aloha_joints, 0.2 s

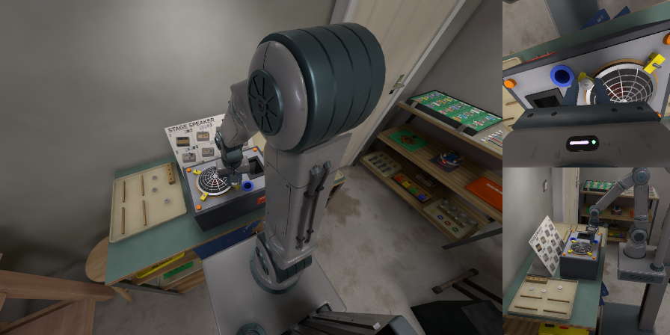R joints 0 3 3 138 0 38 15, 367 16 1048, 1 0 -100, 20 98 0, 29. Torso joints 592. Base. Camera -7 118 1599, 58 -27 -77, -42 -91 0
[0.001, 0.047, 0.055, 2.416, -0.006, 0.666, 0.261, 0.27, 0.592, 0.000, 0.000, 0.000]

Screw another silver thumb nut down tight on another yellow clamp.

[0.017, 0.042, 0.075, 2.419, -0.015, 0.663, -0.209, 0.27, 0.592, 0.000, 0.000, 0.000]
